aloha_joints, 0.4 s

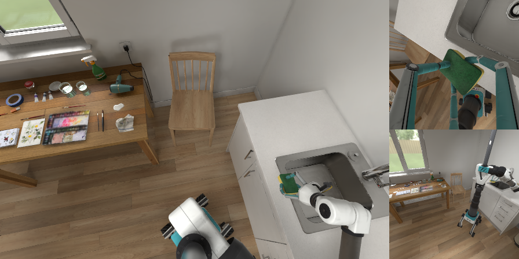R joints 32 45 -25 120 -113 89 -9, 480 -104 1040, 29 43 -86, -49 -70 -52, 42, tips 0 -16 199, 30 17 199, -28 15 199. Torso joints 461. Base. Camera 19 28 1966, 28 36 -89, 77 -64 -1
[0.560, 0.779, -0.441, 2.091, -1.979, 1.558, -0.164, 0.24, 0.000, -0.016, 0.199, 0.030, 0.017, 0.199, -0.028, 0.015, 0.199, 0.461, 0.000, 0.000, 0.000]

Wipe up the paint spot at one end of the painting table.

[0.558, 0.782, -0.439, 2.093, -1.977, 1.558, -0.164, 0.15, 0.000, -0.013, 0.198, 0.022, 0.013, 0.198, -0.021, 0.012, 0.197, 0.461, 0.011, 0.084, 0.200]
